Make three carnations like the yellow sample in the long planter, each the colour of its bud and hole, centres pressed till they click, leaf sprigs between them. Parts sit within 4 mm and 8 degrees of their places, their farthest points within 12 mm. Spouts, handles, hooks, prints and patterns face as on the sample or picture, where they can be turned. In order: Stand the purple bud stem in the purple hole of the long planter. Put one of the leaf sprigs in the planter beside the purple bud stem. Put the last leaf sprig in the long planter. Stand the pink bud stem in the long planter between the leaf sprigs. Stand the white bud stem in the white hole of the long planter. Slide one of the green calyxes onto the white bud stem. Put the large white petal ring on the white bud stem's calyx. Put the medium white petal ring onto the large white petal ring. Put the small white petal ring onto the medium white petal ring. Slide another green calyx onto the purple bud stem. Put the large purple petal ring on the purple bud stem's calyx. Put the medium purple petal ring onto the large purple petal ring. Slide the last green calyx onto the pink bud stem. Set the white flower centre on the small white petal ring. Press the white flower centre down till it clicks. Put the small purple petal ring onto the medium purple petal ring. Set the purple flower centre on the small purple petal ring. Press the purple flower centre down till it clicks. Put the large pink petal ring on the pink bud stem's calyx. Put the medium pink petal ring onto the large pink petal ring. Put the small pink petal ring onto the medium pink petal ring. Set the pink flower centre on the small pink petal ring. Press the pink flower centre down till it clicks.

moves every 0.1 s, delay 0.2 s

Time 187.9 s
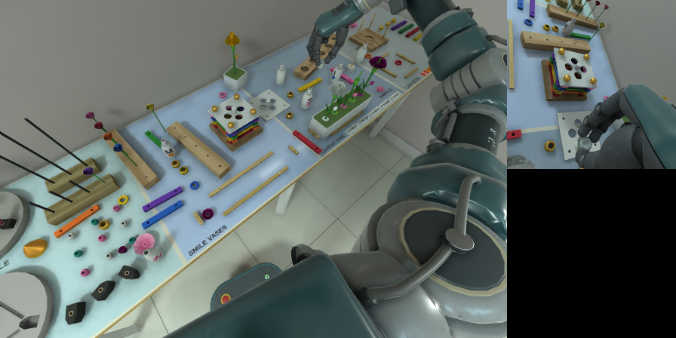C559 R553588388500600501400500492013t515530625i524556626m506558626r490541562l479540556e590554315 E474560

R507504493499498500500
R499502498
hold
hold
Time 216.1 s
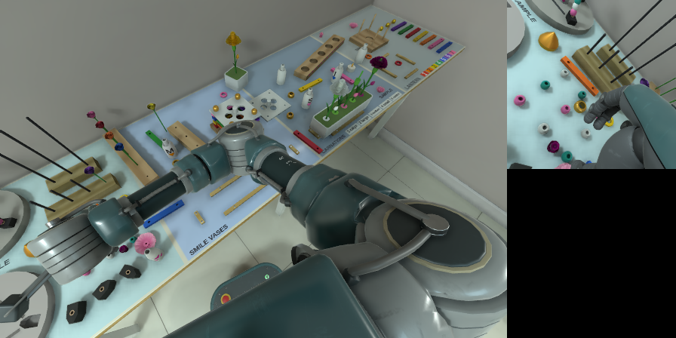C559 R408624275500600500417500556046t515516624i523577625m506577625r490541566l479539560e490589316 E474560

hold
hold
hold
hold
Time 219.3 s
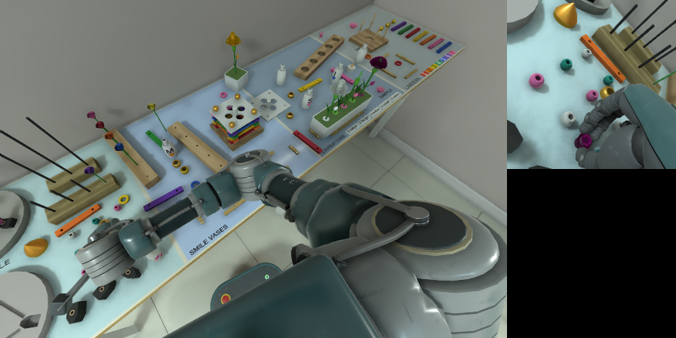C559 R407646276500600500417500556014t515531625i524560626m506559626r490540566l478539560e497604308 E474560

Rt500508498i500495499m500500499r500500498l500500499
R500498499r500500497l501500498
R500489499l501500497
R502479502t501506499r500500498
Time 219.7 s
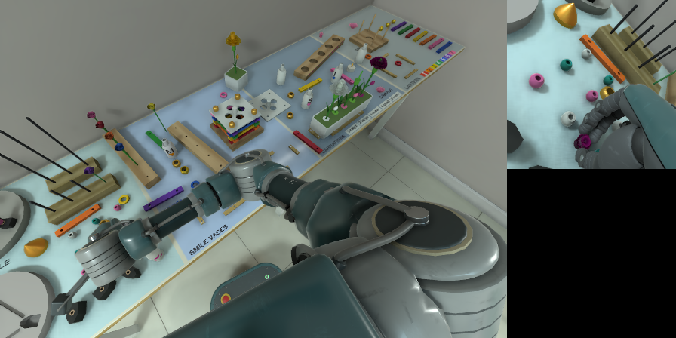C559 R407646276500600500417500556013t515531625i525560626m506558625r490540565l478539559e497603308 E474560

R510474516500505500500t502505499m500498499r500501498l500501498
R519474532500510500500
R525479540500512500500e524492520
R528484544500512500500e528492520
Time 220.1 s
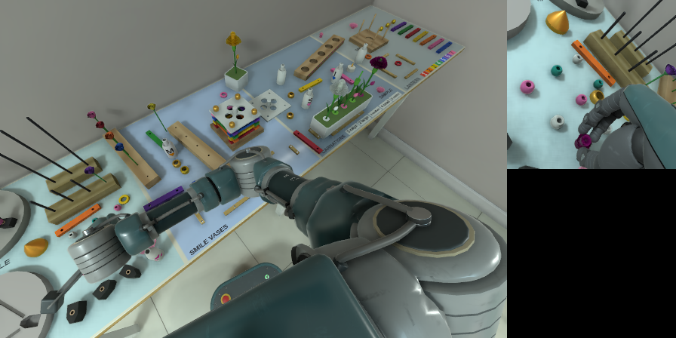C559 R410637281500600500420500560013t514532625i525560626m506559625r490541562l479540556e500601313 E474560

R530487545500513500500e532493519
R531489543500513499500t502506499i498495499m500499500e533493517
R532489542500512499500e534493515
R533489542500512500500e535492513
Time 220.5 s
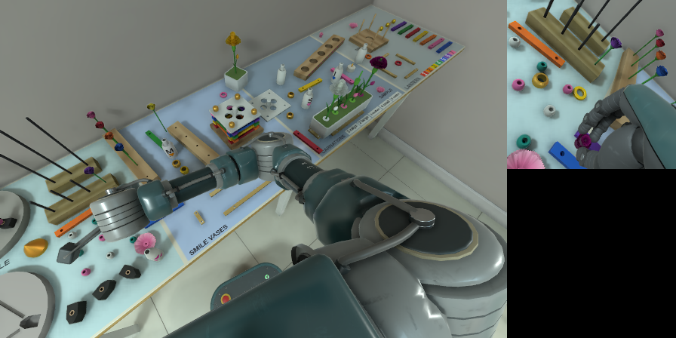C559 R424630302500600500434500575013t515532625i525560626m506558625r490541562l479540556e513598321 E474560

R534489542501513500500e535491511
R534489541501513499500e534490510
R535488539500512499500e534490508
R536488538500512500500e535490506
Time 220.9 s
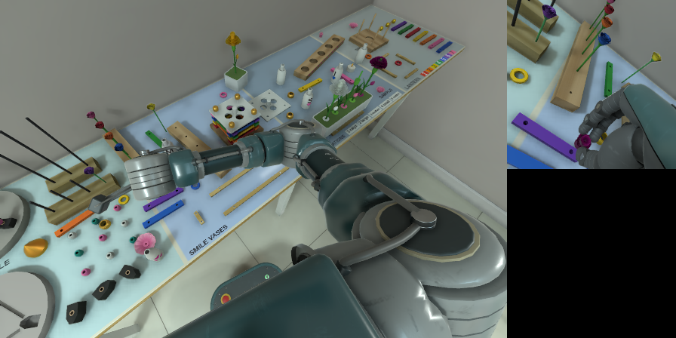C559 R439625321500600500450500586013t515532625i524560627m507558625r490541562l479540556e528594326 E474560

R537487537500512500500e535488505
R537486536500513500500e534487503
R538486535500513500500e534487501
R539486534500512499500e533486500
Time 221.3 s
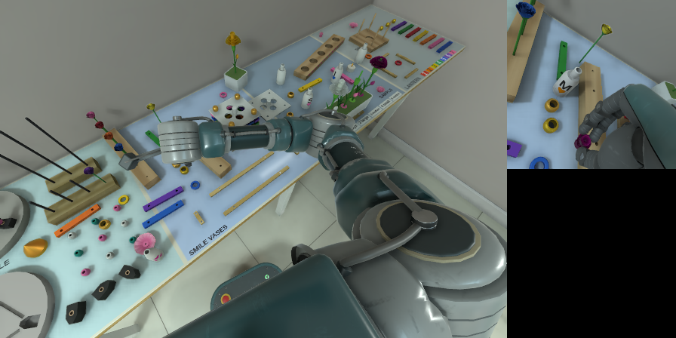C559 R453620336500600500464500593013t515532625i524560627m507558625r490541562l479540556e544589327 E474560

R540485534500512499500e533486499
R540485534501513500500e532485498
R541485532501513500500
R542484531500512500500
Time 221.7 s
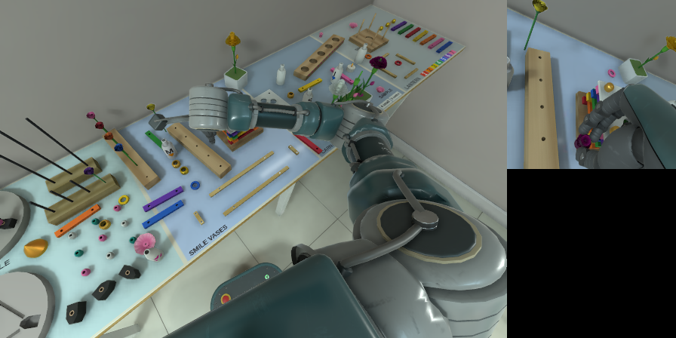C559 R471614351500600499483501598013t515532625i524560627m507558625r490541562l479540556e558583327 E474560

R542484531500512500500
R543485531500513499500
R543485529500513499500
R543484528500512500500e524483492
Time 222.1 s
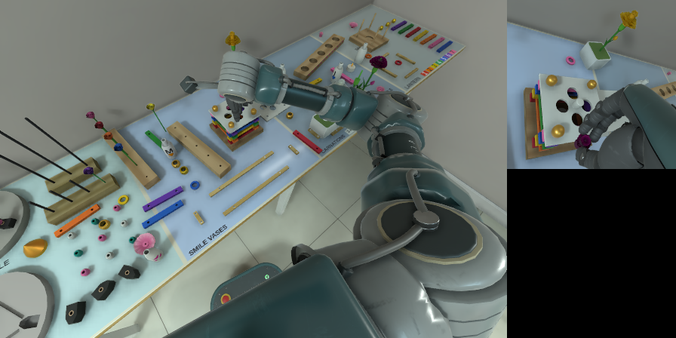C559 R490607365499600500501500600013t515532625i524560627m507558625r490541562l479540556e570577324 E474560

R544485528501512500500e523484491
R545485527501512499500e521485491
R546486526500511499500
R546486526500509500500
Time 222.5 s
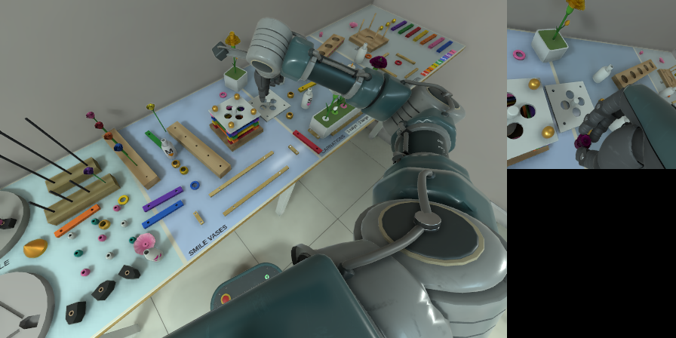C559 R509601378500600500520500598013t515532625i524560627m507558625r490541562l479540556e579570320 E474560

R546486525
R547487523
R548488522
R549489521
